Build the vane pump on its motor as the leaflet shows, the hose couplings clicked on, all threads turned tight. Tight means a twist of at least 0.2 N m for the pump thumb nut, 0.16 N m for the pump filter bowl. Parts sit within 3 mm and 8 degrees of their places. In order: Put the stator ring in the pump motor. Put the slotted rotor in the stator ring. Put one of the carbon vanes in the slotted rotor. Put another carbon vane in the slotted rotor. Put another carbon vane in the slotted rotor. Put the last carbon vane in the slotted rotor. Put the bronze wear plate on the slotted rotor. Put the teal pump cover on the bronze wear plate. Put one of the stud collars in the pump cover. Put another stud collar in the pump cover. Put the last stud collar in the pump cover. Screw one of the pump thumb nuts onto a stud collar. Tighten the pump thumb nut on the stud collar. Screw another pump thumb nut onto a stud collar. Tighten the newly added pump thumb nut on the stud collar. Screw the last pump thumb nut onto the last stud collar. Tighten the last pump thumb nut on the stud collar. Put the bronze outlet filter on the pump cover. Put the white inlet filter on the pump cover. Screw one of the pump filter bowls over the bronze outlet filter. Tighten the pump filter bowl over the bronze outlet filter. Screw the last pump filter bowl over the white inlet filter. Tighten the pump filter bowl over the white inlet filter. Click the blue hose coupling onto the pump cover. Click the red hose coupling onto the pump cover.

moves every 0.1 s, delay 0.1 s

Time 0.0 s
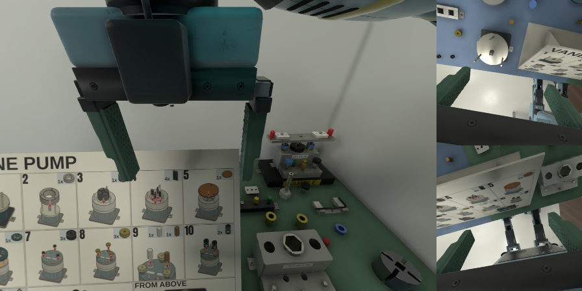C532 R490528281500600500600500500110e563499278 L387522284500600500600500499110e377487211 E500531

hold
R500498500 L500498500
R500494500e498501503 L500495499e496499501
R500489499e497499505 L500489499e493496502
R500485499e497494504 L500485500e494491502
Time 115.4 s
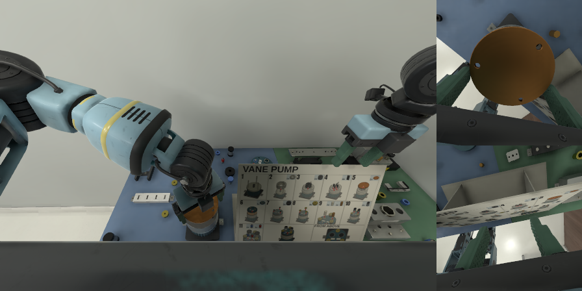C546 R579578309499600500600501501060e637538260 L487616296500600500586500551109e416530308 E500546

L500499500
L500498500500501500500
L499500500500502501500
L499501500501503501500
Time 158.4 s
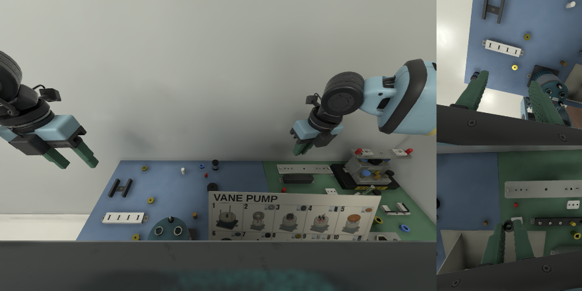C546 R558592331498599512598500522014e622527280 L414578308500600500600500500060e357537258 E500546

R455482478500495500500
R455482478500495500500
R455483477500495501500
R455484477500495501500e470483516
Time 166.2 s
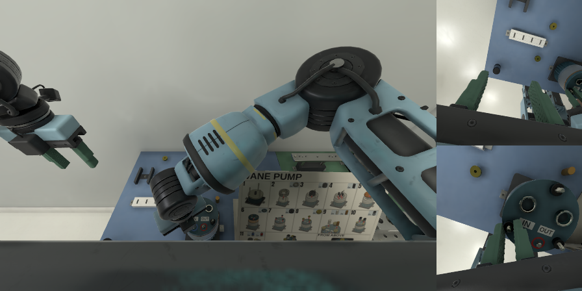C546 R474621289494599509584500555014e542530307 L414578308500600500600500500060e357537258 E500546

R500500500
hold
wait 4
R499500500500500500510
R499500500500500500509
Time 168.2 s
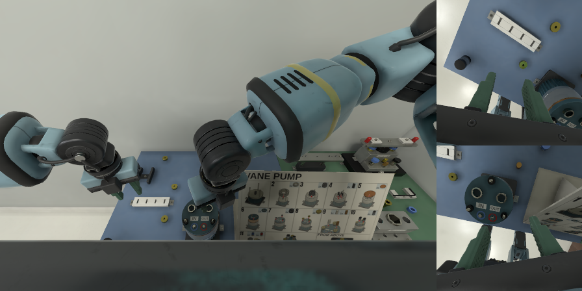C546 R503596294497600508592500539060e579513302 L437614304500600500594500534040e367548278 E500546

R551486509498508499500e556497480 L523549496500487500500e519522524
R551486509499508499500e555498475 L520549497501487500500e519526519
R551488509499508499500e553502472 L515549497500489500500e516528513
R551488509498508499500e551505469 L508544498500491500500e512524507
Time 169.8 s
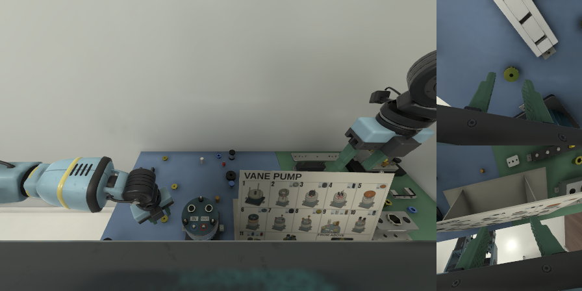C546 R581578307499600500600501498060e637528255 L448647302500600500582500557040e377563287 E500546

hold
hold
L501505502
L502511503
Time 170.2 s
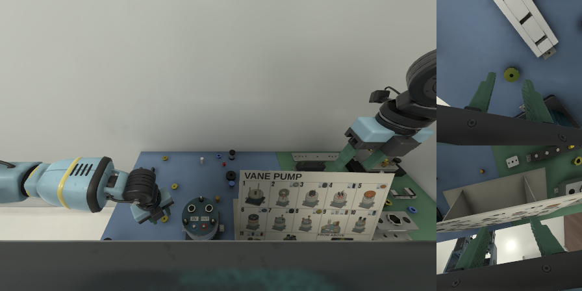C546 R581578307500600500600500498060e637528255 L448647302500600500582500557040e378563287 E500546

L501515502
L500516501
L500512500
L500507499
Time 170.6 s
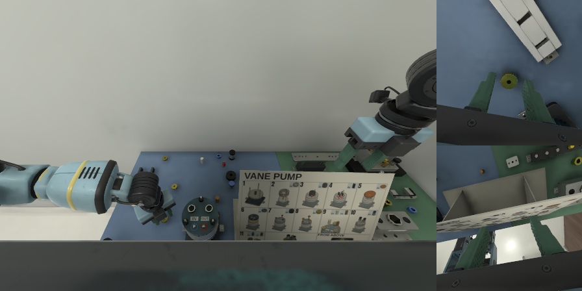C546 R581578307500600500600500498060e637528255 L449653302500600500582500557040e379567288 E500546

L500503500
hold
hold
L500500500501500499460
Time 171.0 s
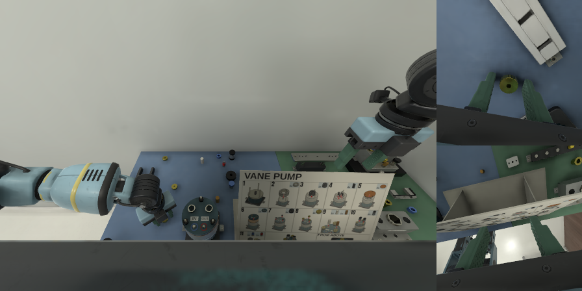C546 R581578307500600500600500498060e637528255 L449654302500600500582500557040e380567288 E500546

hold
L500500500500500500500
hold
hold
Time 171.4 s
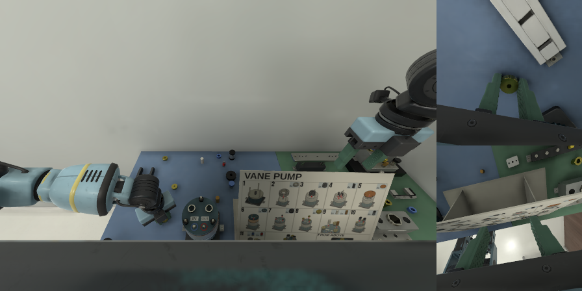C546 R581578307500600500600500498060e637528255 L449654302500600500582500557024e379567287 E500546

hold
L500485500500498500500
L501471500500494500500
L503463499500489500500
L505461498499485500500
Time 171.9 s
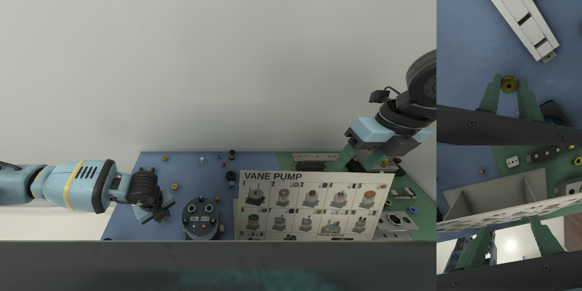C546 R581578307500600500600500498060e637528255 L449648302500600501580499560024e378564287 E500546

L510461497499483500500
L514463496500483500500e505485509
L517464495500483500500e510485513
L520466494499483500500e513488514
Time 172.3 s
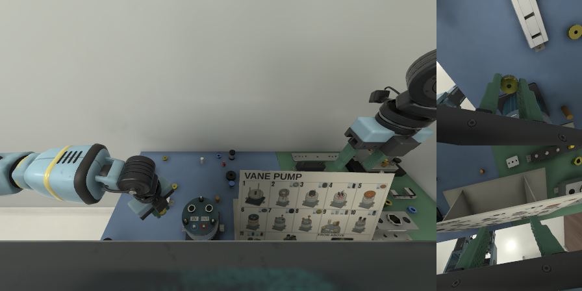C546 R581578307500600500600500498060e637528255 L454629301500600501560499580024e379556290 E500546

L524468493499483500500e518490516
R500500500 L527470493500482500500e522490518
L529473492500482500500e526490520
L531475491499483500500
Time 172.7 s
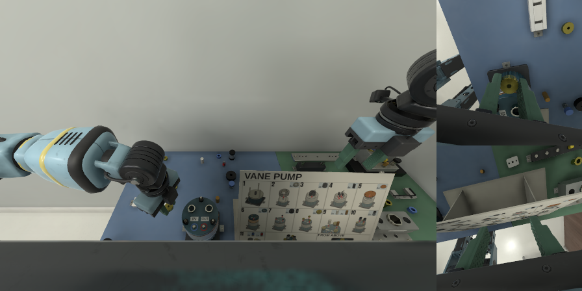C546 R581578307500600500600500498060e637528255 L464615298500600500537499593024e388552298 E500546

L532478491499483500500
L533480491500482500500
L535484490500482500500
L537489490500483500500
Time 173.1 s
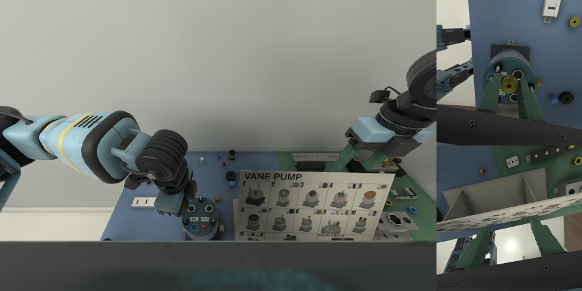C546 R581578307500600500600500498060e637528255 L478606293500600500511500599024e404549306 E500546

L536500490500483500500
L532511492500483500500
L521522495500486500500
L509527497500489499500
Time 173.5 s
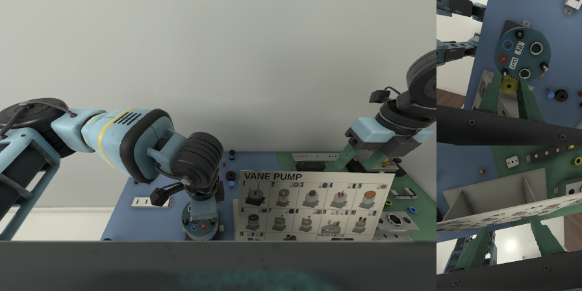C546 R581578307500600500600500498060e637528255 L493608289499600500486500599024e419552310 E500546

L502518499500494499500
L500506500
hold
hold
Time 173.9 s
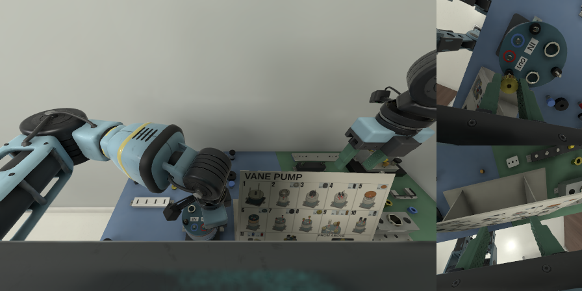C546 R581578307500600500600500498060e638528255 L494614289500600500478500598024e420555310 E500546

hold
hold
L500501501501500500500
L500504501
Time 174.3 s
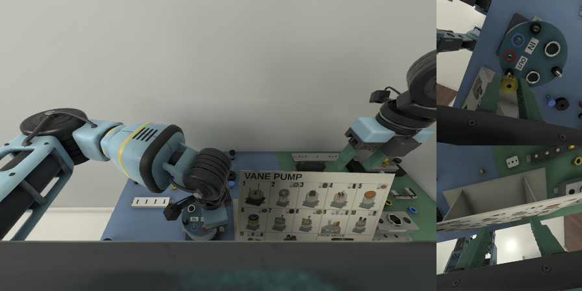C546 R581578307500600500600500498060e637528255 L494614289500600501478499598024e420555310 E500546

L500505500
L500506500
L500506500
L500505500
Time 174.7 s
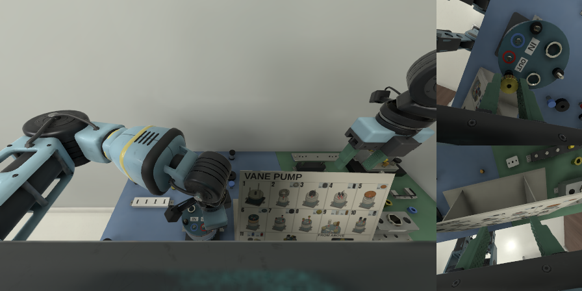C546 R581578307500600500600500498060e637528255 L494617289500600501478499598024e420557310 E500546

L500505500
L500504500
hold
hold
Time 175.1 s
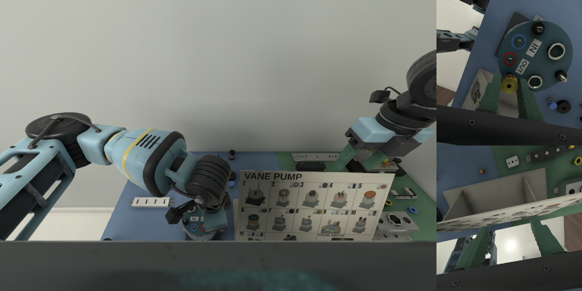C546 R581578307500600500600500498060e637528255 L494618289500600501478499598024e420557310 E500546

L500501501500521500500e500494501
L500501501500542500500
L500501501500550500500
L500501501501551500500
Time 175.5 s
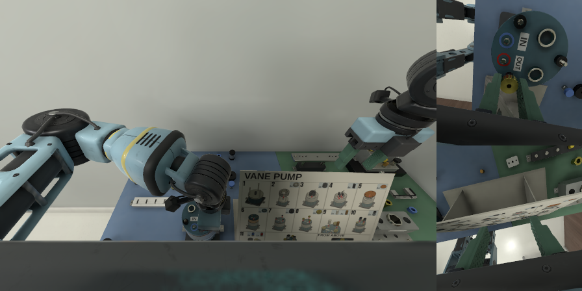C546 R581578307500600500600500498060e637528255 L494618289500600501518499598024e420555310 E500546

L500501501501551500500
L500501500501551500500e501489501
L500501500501551500500
L500501500501551500500
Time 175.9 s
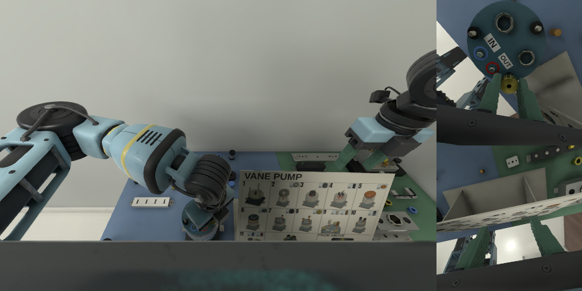C546 R581578307500600500600500498060e637528255 L494618289500600501587499550024e421551311 E500546

L500501500501551500500
L500501500501551500500
L500501500501551500500
L500501500501551500500e501491500
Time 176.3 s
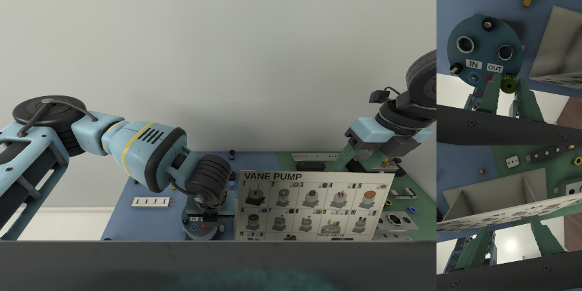C546 R581578307500600500600500498060e637528255 L494618289500600501599500485024e421549311 E500546

L500501500501551500500
L499501500501551500500
L499501500501550500500
L499501500501550500500
